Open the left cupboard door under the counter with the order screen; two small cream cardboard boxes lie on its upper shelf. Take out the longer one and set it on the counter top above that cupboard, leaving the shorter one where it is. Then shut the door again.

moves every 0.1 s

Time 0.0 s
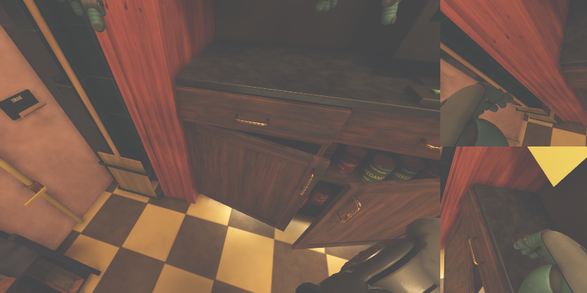C546 R553515340500600500455500590096t515488623i521606624m504606625r487607622l472604602e587510276 L453515333500600500545500411096t515512623i521394624m504394625r487393622l472396602e452507259

R499500498 L499500497
R499506498500499500500t500506501i500494501m500494500r500494500l500496502
R500516498500498499500t500511501i500489501m500488500r500488500l500491504 L500501498
R500527498499497498500t500511501i500488501m500488500r500488500
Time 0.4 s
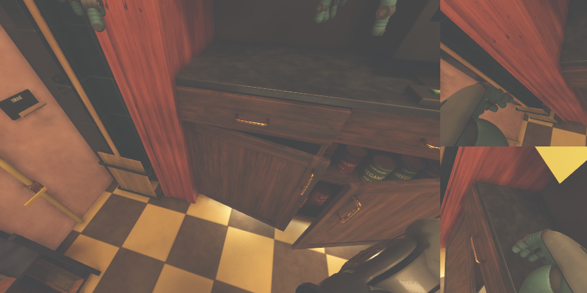C546 R554520340501600499453501589086t515496624i521597626m504598625r488598622l472598605e589513276 L453515333500600500545500411096t515512623i521394624m504394625r487393622l472396602e453507259

R500536498499496498500t500512500i500488500m500488500r500488500
R500544498499495498500t500512500i500489500m500488500r500488500l501495503
R500549497498495498500t500512500i500489500m500488500r500488500l501490503
R498550497497495497500t500512500i500489500m500488500r500488500l501485503
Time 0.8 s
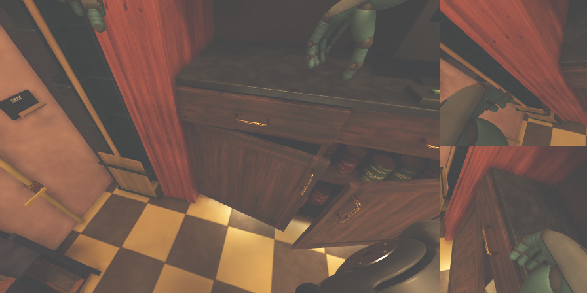C546 R554540340504600497447505585057t515510624i521582626m504583625r488583622l473588609e597527278 L453516334500600500545500411096t515512623i521394624m504394625r487393622l472396602e453508259

R497551498497494496500t500511500i500489500m500488500r500488500l500485501
R495551499498494495500t500510500i500488500m500488500r500488500l500488500
R493551500498495495500t500509500i500494500m500495500r500495500l500491500
R492550500498496495500t500502500i500496500m500496500r500496500l500496500
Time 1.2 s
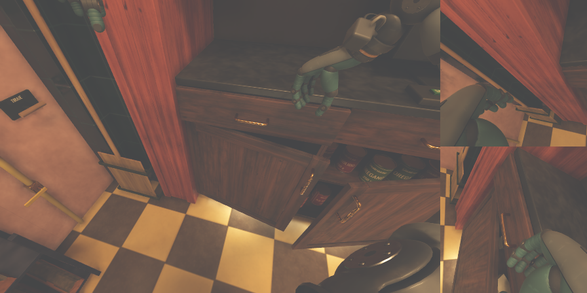C546 R551563340512599494441512580033t515522625i521571626m504571625r488571622l473573609e600544283 L453516333500600500545500411096t515512623i521394624m504394625r487393622l472396602e453508259

R491551499498496495500t500503500i500498500l500498500
R490551498498495494500t500502499i500496499l500499500
R490550497498496494500t501509498i500494499m500497499e497526503
R491550496499497494500t500502500i500499500m500499500e498526499
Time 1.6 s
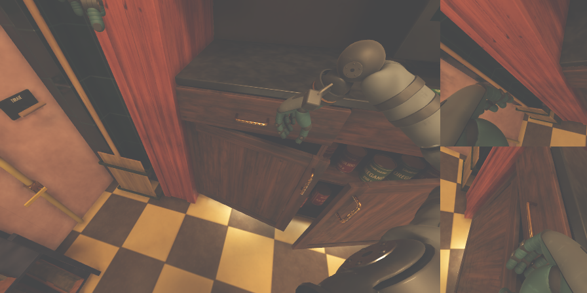C546 R548586339521597492438520576024t516527623i521565625m504568625r488569622l473572609e599559286 L453515333500600500545500411096t515512623i521394624m504394625r487393622l472396602e453508259

R492551495500497494500t500499501i500502501e498526497
R494551494500497494500m500501500e499522495
R496551493501498494500i500502500
R499551492503498493500
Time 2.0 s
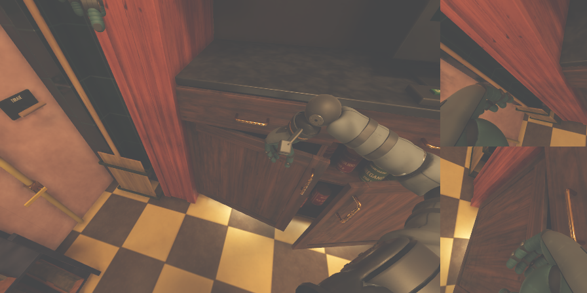C546 R546606338530595493437525574029t515525625i521568626m504569625r488569622l473572609e598569284 L453515333500600500545500411096t515512623i521394624m504394625r487393622l472396602e453508259

R501551492504498492500
R503550493506499491500
R505550494509499490500
R508546495511499489500
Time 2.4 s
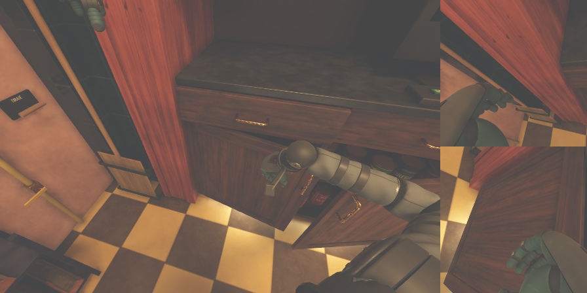C546 R548632335544589504439527575029t515525625i521569625m504569625r488569622l473571609e597578279 L453515333500600500545500411096t515512623i521394624m504394625r487393622l472396602e453507259

R510540496513498488500
R511531496514498487500
R511523496515499487500
R511516497515499488500
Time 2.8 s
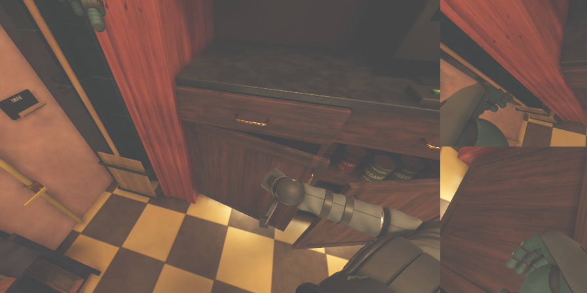C546 R553645334560577523442522579029t515525625i521569625m504569625r488569622l473571609e595587273 L453515333500600500545500411096t515512623i521394624m504394625r487393622l472396602e453508259

R511510496515499489500
R512506496515500489500
R512503496515501489500
R512500495516501489500
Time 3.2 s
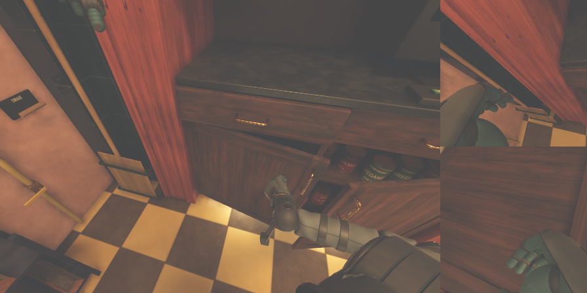C546 R558647333570562536445514582029t515525625i521569625m504569625r488569622l473571609e594592266 L453515334500600500545500411096t515512623i521394624m504394625r487393622l472396602e453508259

R512498494516501489500
R511497495514501490500
R510496495512501491500
R508497496510500493500
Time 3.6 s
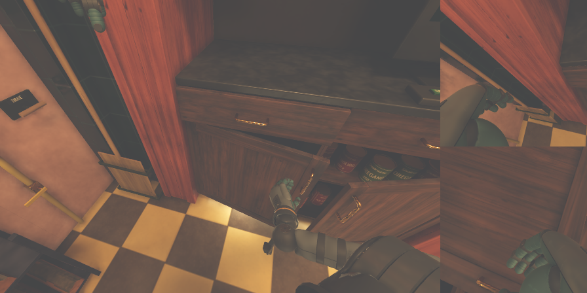C546 R564645332578542546448504585029t515525625i521569625m504569625r488569622l473571609e593596260 L453516334500600500545500411096t515512623i521394624m504394625r487393622l472396602e453508259

R506498496507500495500
R504498498504500497500
R501499499502500499500
hold
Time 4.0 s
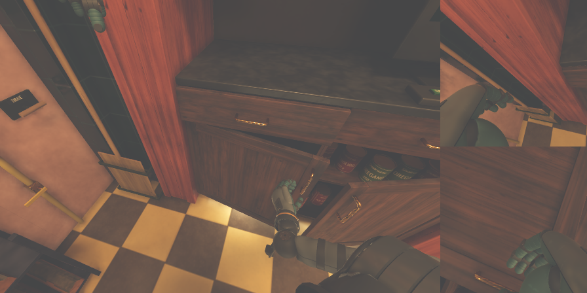C546 R566645331580534549448500585029t515525625i521569625m504569625r488569622l473571609e593596259 L453516334500600500545500411096t515512623i521394624m504394625r487393622l472396602e453508259

hold
hold
hold
hold
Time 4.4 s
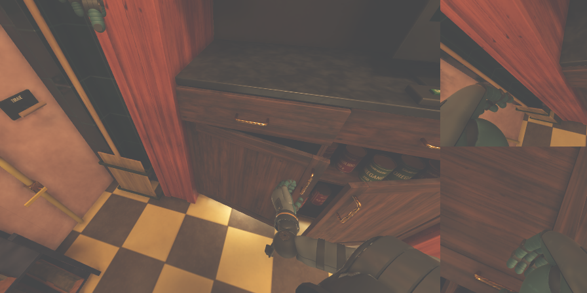C546 R566645331580534549448500585029t515525625i521569625m504569625r488569622l473571609e593596259 L453516334500600500545500411096t515512623i521394624m504394625r487393622l472396602e453508259

R499498499
hold
hold
R502500500
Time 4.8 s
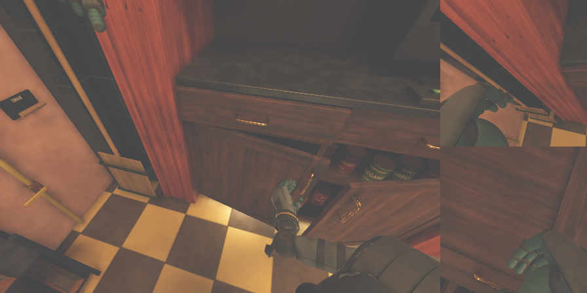C546 R565644331580534549448500585029t515525625i521569625m504569625r488569622l473571609e593596259 L453516334500600500545500411096t515512623i521394624m504394625r487393622l472396602e453508259

R510501504
R518501509
R522502511
R522504512t500504500i500497500m500498500r500497500l500497500
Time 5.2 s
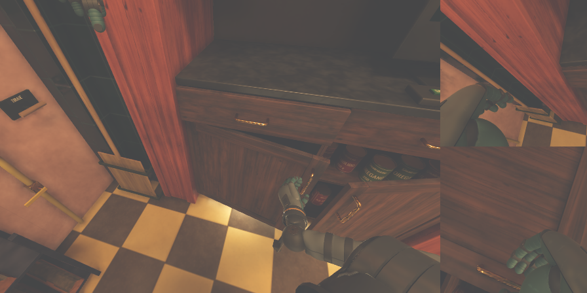C546 R573646335580534549448500585029t515525625i521569625m504569625r488569622l473571609e595592260 L453516334500600500545500411096t515512623i521394624m504394625r487393622l472396602e453508259

R519503510t500506500i500495500m500496500r500495500l500495500
R514503507t500506500i500495500m500496500r500495500e504492507
R507501504t500505500i500495500m500496500r500495500l500495500
Rt500505500i500495500m500496500r500495500l500494500
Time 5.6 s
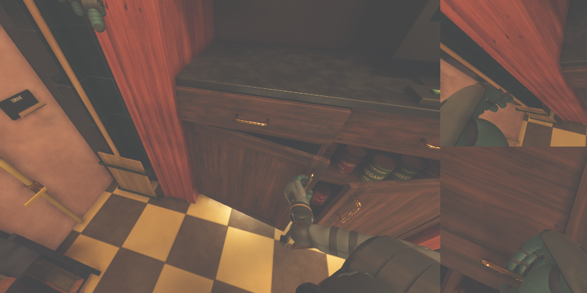C546 R578647338580534549448500585017t515532625i521563626m504564625r488563622l472565609e597589263 L453516334500600500545500411096t515512623i521394624m504394625r487393622l472396602e453508259

R500499499t500505500i500494500m500496500r500495500
Rt500505500i500499500m500496501r500494500l500494500
R501499499t500505499m500496500r500494500l500494500
Rt500505500m500495500r500494500l500494500
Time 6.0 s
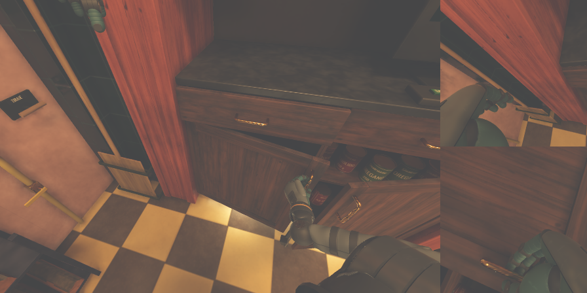C546 R579647338580534549448500585008t515537625i521561626m504560626r488556622l472559610e597589263 L453516334500600500545500411096t515512623i521394624m504394625r487393622l472396602e453508259

R500499500t500504500m500494500r500494500l500494500
R500499499t500504500m500495500
R497499494t500504500m500495500
R492499487t500507498i500495499m500499499r500501500l501500499
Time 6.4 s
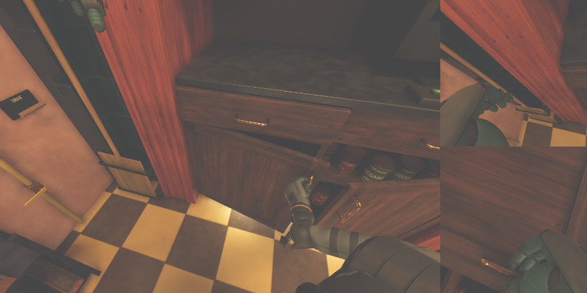C546 R578647338580534549448500585001t516541625i521561626m504553626r487551622l472554610e597589262 L453516334500600500545500411096t515512623i521394624m504394625r487393622l472396602e453508259

R486500478t502518492i499489496m500497497
R481500471t503528485i499484494m500495496
R474499465t504528484i499487494m500494497l501498500
R468499462t504526487i500487495
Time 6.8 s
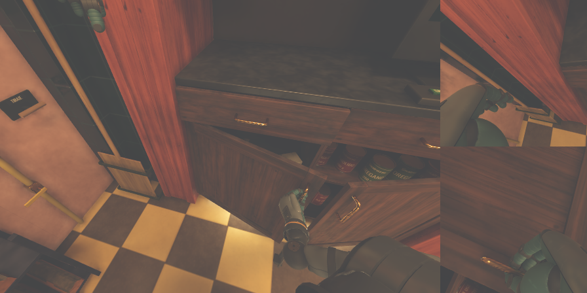C545 R569647323580534549448500585000t515547622i520555624m504550623r487552622l472554609e595593257 L453515334500600500545500411096t515512623i521394624m504394625r487393622l472396602e453508259

R464499461501498500500t504524487l500498499
R462499461 L499500498
R460499462500498500500m501496498r500499500l500498499e480520480
R458499464500497500500t504525486l500499500e478520482
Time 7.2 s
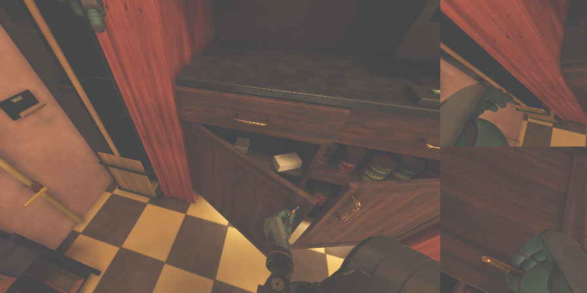C545 R553647306579534551445501584000t515548622i522555624m504550623r487552622l472552608e589601247 L453516334500600500545500411096t515512623i521394624m504394625r487393622l472396602e453508260

R457499467501497501500
R456499468501497501500
R455499470500497500500
R454499472500497500500
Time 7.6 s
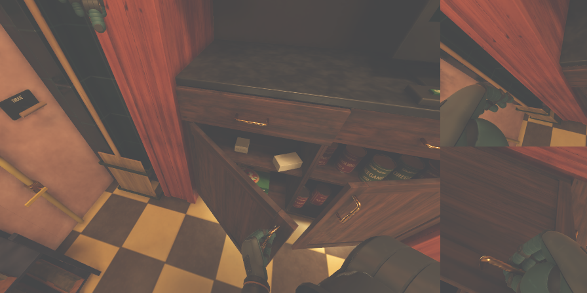C545 R535647292576535555441500581000t515548622i522555624m504550623r488550621l472553609e577609238 L453516334500600500545500411096t515512623i521394624m504394625r487393622l472396602e453508260

R458499476r500501500
R463499481501498500500
R471499486
R479499490500498500500t503523488
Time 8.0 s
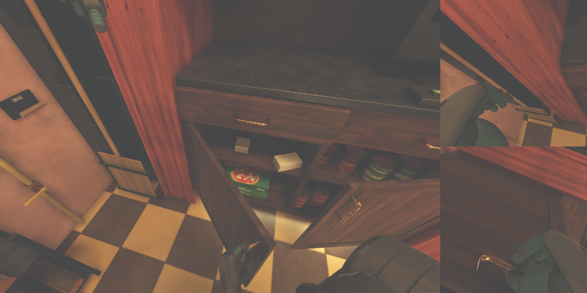C545 R521646286576534556440500580000t515549621i522555624m504550623r488549620l472553609e564613232 L454514336500600500544500410096t515512623i521394624m504394625r487393622l472396602e454507262

R489499495t502512494i499494497m500502500r499505501l498503501
R496498498t500491501i500505500m500511501r499515502l499509501
Rt499475503i500513501m500515502r498519502l500517501
Rt500477503i499513501m500512501r500514500l501514500
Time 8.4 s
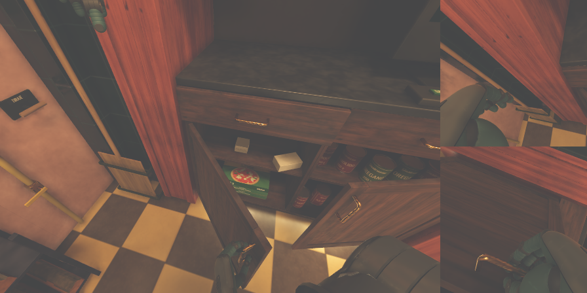C545 R519646284574534558439500579013t515535624i522564625m504562625r487565622l472565610e562614231 L453516334500600500545500411096t515512623i521394624m504394625r487393622l472396602e454508260

Rt500483502m500511501r501509499
R499500499l501505499
hold
R498499498m500501500
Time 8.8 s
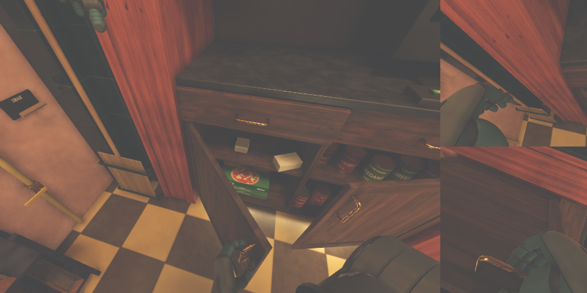C545 R518646284574534558439500579031t515524625i521570625m504570625r488571621l473573609e562614231 L453516334500600500545500411096t515512623i521394624m504394625r487393622l472396602e454508260

R494499494e494502501
R489498491
R485497489
R484496487
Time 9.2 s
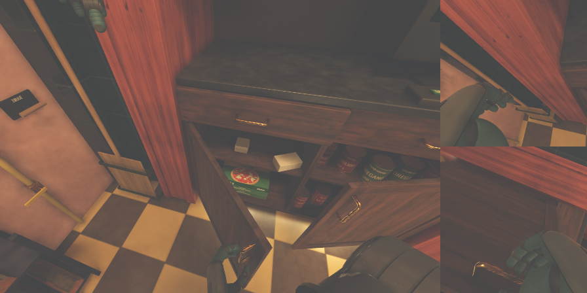C545 R513645280574534558439500579031t515524625i521570625m504570625r488571621l473573609e558615229 L453516334500600500545500411096t515512623i521394624m504394625r487393622l472396602e453508260

R485497489
R488498492
R494498495
hold
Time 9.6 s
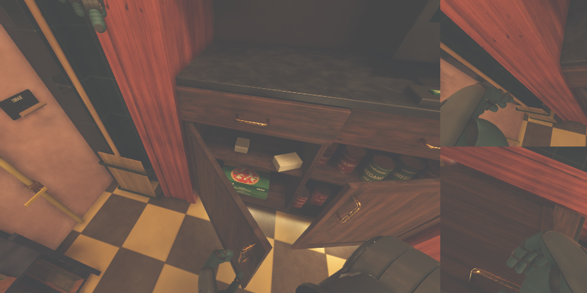C545 R509643278575534557440500580031t515524625i521570625m504570625r488571621l473573609e553614228 L454514336500600500544500410096t515512623i521394624m504394625r487393622l472396602e454507262

hold
hold
hold
R500501500
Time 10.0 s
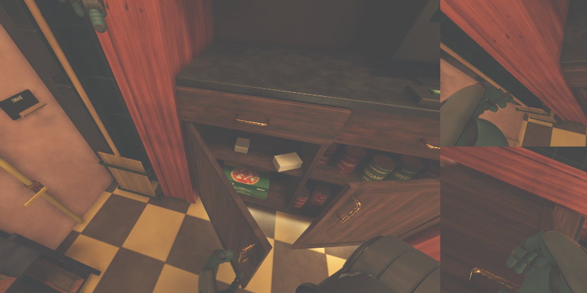C545 R509643278575534557440500580031t515524625i521570625m504570625r488571621l473573609e553614228 L454514336500600500544500410096t515512623i521394624m504394625r487393622l472396602e454507262

hold
R501501499
hold
hold
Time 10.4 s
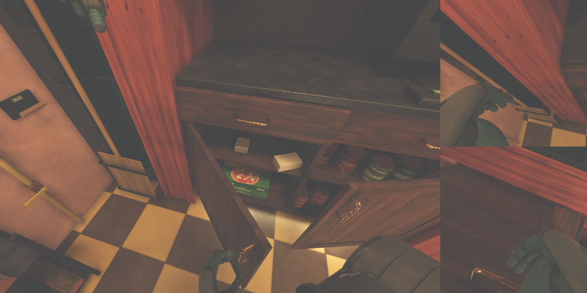C545 R509644278575534557440500580031t515524625i521570625m504570625r488571621l473573609e553614228 L454514336500600500544500410096t515512623i521394624m504394625r487393622l472396602e454507262

hold
R501505501497499501500
R502511502494497501500
R504514500491494502500
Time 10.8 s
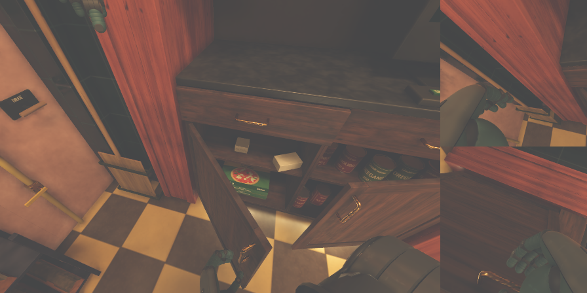C545 R510646279573538557438503578031t515524625i521570625m504570625r488571621l473573609e555614229 L454514336500600500544500410096t515512623i521394624m504394625r487393622l472396602e454507262

R507517498489492503500
R511520495488490503500
R513521492487489503500
R514520491487488503500
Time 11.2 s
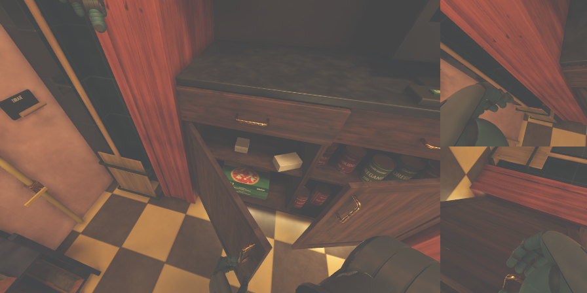C545 R514657277561553558425515564031t515524625i521570625m504570625r488571621l473573609e566611231 L454514336500600500544500410096t515512623i521394624m504394625r487393622l472396602e453507262

R515519492488487503500
R515517495489486503500
R514515498490486503500r500499500
R513513500490486503500
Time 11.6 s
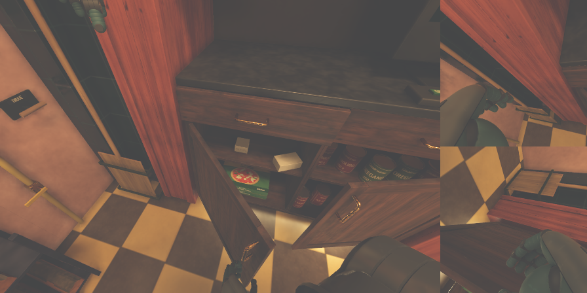C545 R520666274545566561412521543031t515524625i521570625m504570625r488571621l473573609e581606237 L453516334500600500545500411096t515512623i521394624m504394625r487393622l472396602e453508260

R514511500489486502500
R515509496489486502500
R517507490490486502500t500497500i500502500m500502500r500502500l500502500
R522506477492488500500t500492500i500508500m500508500r500508500l500508500e521477518 L499500498
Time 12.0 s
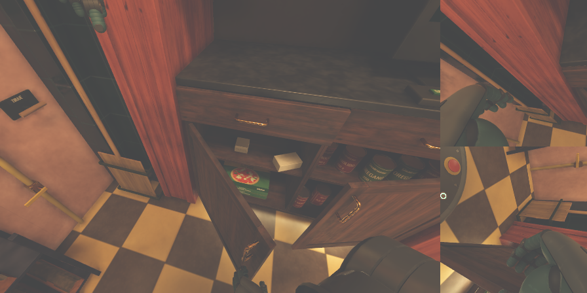C545 R527670270530576557405523519034t515522625i521571625m504571625r488572621l473574609e592597248 L453516334500600500545500411096t515512623i521394624m504394625r487393622l472396602e453508260

R527505466493491498500t500487500i500513500m500513500r500513500l500513500
R535503468496496497500t500483500i500516500m500516500r500516500l500515499
R541500478499501496500t500482500i500517500m500517500r500517500l499515497
R544498495501506496500t500482500i500517500m500518500r500517500l499514496
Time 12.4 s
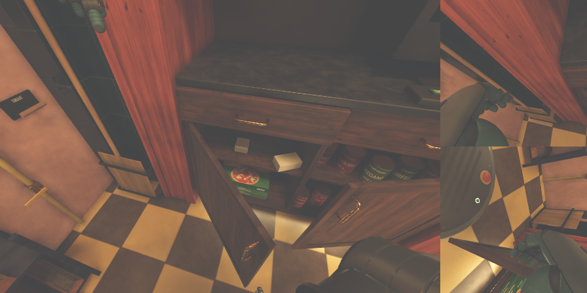C545 R543671259532578554405529514074t515502625i521592626m504591625r488592622l472593607e599587251 L453516334500600500545500411096t515512623i521394624m504394625r487393622l472396602e453508260

R544496512502509496500t500486499m500514500r500511500l499510496
R539495526504511496500r500508500l500506497
R531494536505512497500i499503500
R523494542506511498500l500501500
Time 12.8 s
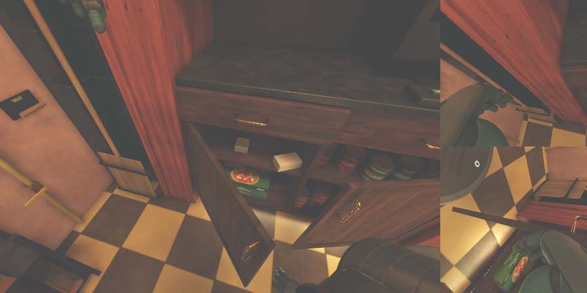C545 R560669272544573552410531531095t515492624i521602625m504602625r488602622l472601604e603578258 L453516334500600500545500411096t515512623i521394624m504394625r487393622l472396602e453508260

R516494547506511498500i500501500l500499501
R511494549506511498500l500499500
R507493549506511499500l500501500
R505491549506510500500
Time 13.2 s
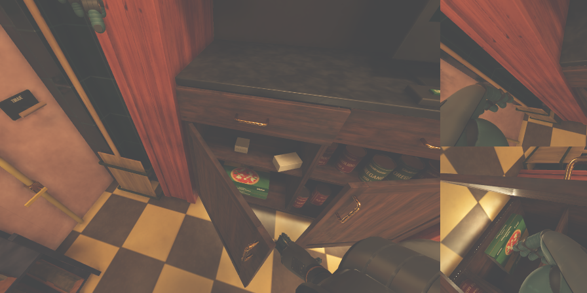C545 R564666294554568550418529549096t515491624i521602625m504602625r488603622l472601604e603575266 L453516334500600500545500411096t515512623i521394624m504394625r487393622l472396602e453508260

R503490549506510501500
R502489549506510501500
R502487549506510501500
R501485548506511502500
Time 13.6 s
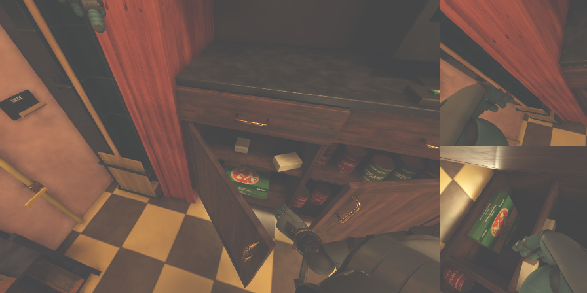C546 R566660316560565547426523564096t515491624i521602625m504602625r488603622l472602603e602575271 L453516334500600500545500411096t515512623i521394624m504394625r487393622l472396602e453508259

R500484548507511503500e495503512
R498482547507511503500
R495480547507512504500
R493479545506513505500
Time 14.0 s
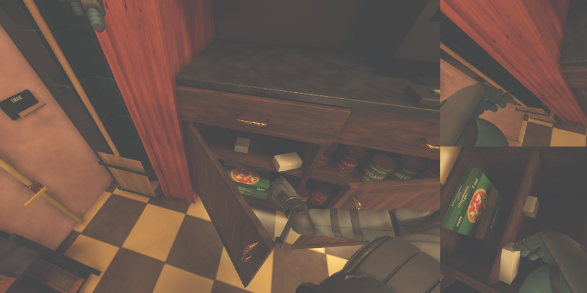C546 R565654335564564542437513576096t515491624i521602625m504602625r488603622l472602603e599578275 L453515334500600500545500411096t515512623i521394624m504394625r487393622l472396602e453508259

R492478543506513505500
R491479538506511505500
R491481531505510504500
R492485524504508503500
